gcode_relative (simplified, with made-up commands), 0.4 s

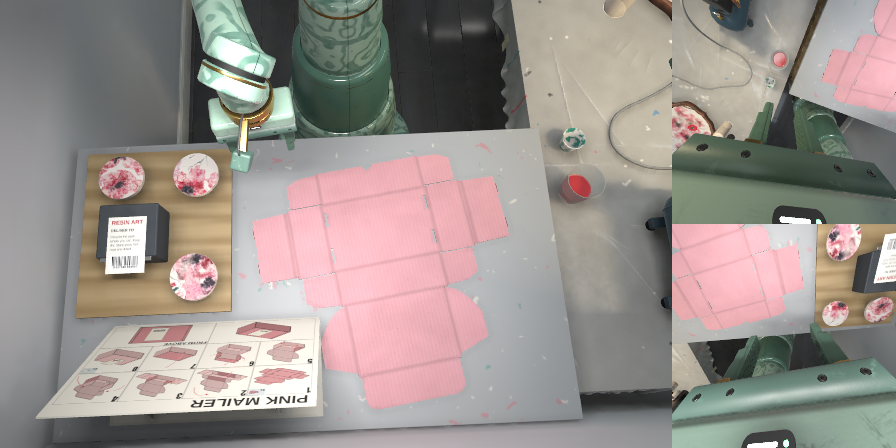R 429 -197 336, 4 0 -100, 0 -100 0, 70. L 439 441 408, 4 0 -100, 0 -100 0, 30. Base. Camera 766 -135 1086, -25 3 -97, 18 98 -1

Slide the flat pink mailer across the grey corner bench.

T1 G91 G1 X70.2 Y-5.0 Z35.2 A-0.5 B-2.7 C0.0 S30.3
T2 G91 G1 X63.1 Y-93.6 Z4.2 A-0.3 B-2.3 C0.1 S0.3
